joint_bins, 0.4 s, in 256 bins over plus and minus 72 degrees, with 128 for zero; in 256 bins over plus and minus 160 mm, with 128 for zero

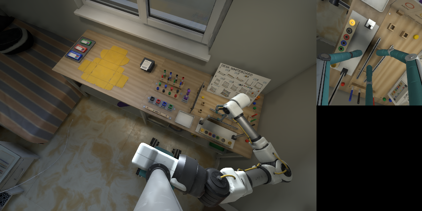R joints 53 57 -63 119 68 -93 59, 503 -270 238, 3 0 -100, 100 -4 3, 38, tips 0 -26 200, 22 13 200, -22 13 200. Torso joints 501. Base. Camera 26 15 1254, 33 16 -93, 42 -91 0

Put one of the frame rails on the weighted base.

121 124 125 100 122 144 105 57 128 128 128 128 128 128 128 128 128 128 128 128 128
